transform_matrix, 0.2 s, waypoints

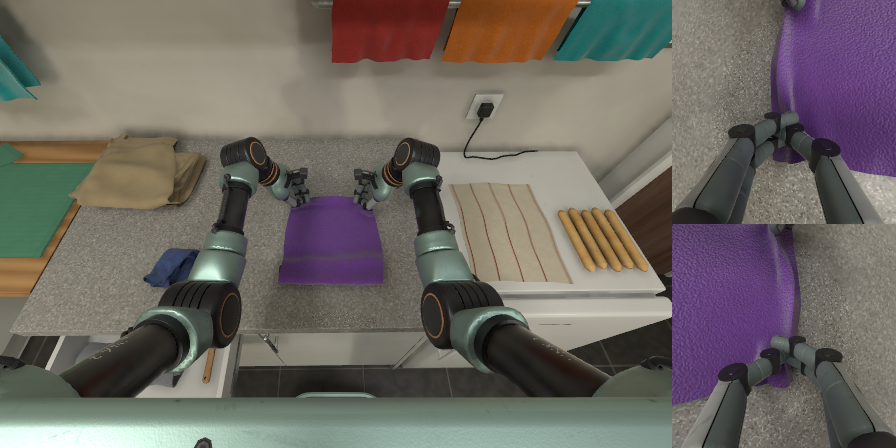R 636 -66 187, 24 42 -87, 96 1 27, 0, tips 0 0 143, 12 -5 143, -12 8 147. L 639 89 187, 25 -42 -87, -96 0 -27, 0, tips 0 -8 140, 12 7 143, -12 5 143. Base. Head 0 56. Camera 126 0 829, 55 0 -83, 0 -100 0
right matrix: -0.122 0.964 0.236 0.636 0.905 0.010 0.424 -0.066 0.407 0.265 -0.874 0.187; gripper: 0.000; thumb: 0.000 0.000 0.143; index: 0.012 -0.005 0.143; middle: -0.012 0.008 0.147
left matrix: -0.112 -0.963 0.245 0.639 -0.906 -0.002 -0.423 0.089 0.408 -0.270 -0.872 0.187; gripper: 0.000; thumb: 0.000 -0.008 0.140; index: 0.012 0.007 0.143; middle: -0.012 0.005 0.143
base: 0.000 0.000 0.000
head: 0.000 0.980

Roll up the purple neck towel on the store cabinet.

right matrix: -0.125 0.962 0.244 0.635 0.905 0.010 0.425 -0.065 0.406 0.274 -0.872 0.192; thumb: 0.000 0.024 0.126; index: 0.012 -0.019 0.134; middle: -0.012 -0.018 0.133
left matrix: -0.115 -0.961 0.252 0.638 -0.906 -0.003 -0.423 0.090 0.407 -0.277 -0.870 0.192; thumb: 0.000 -0.025 0.127; index: 0.012 0.022 0.133; middle: -0.012 0.021 0.134
